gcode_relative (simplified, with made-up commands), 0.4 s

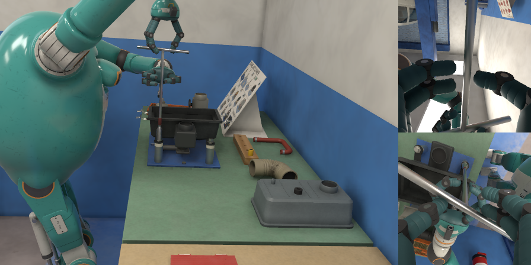R 315 -105 394, 0 0 -100, -99 -11 0, 40, tips 0 -29 145, 12 28 147, -12 28 146. L 311 -102 289, -29 -96 1, 96 -29 0, 18, tips 0 18 129, 12 -17 130, -12 -17 131. Base. Camera -34 -1387 572, 34 89 -32, 94 -33 7

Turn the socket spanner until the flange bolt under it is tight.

T1 G91 G1 X3.8 Y2.5 Z17.1 A0.0 B0.1 C47.7 S39.4
T1 M100 (middle) 0.0 1.1 1.1
T2 G91 G1 X0.0 Y0.0 Z0.0 A0.0 B0.0 C0.0 S17.3
